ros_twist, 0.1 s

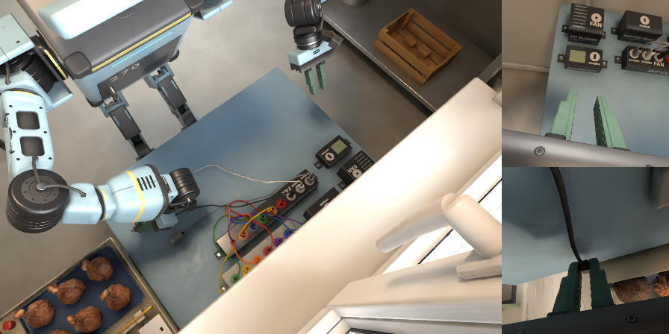R 431 -263 30, -17 -69 -71, 97 -23 0, 12. L 474 332 200, 56 -7 -82, -11 -99 1, 23. Base. Camera 780 -191 991, -28 27 -92, 64 77 3

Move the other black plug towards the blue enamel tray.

right_twist: {linear: {x: 0.002, y: 0.002, z: -0.054}, angular: {x: 0.00, y: 0.00, z: 0.00}}
right_gripper: {position: 0.000}
left_twist: {linear: {x: 0.000, y: 0.000, z: 0.000}, angular: {x: 0.00, y: 0.00, z: 0.00}}
left_gripper: {position: 0.023}
cmd_vel: {linear: {x: 0.000, y: 0.000}, angular: {z: 0.00}}
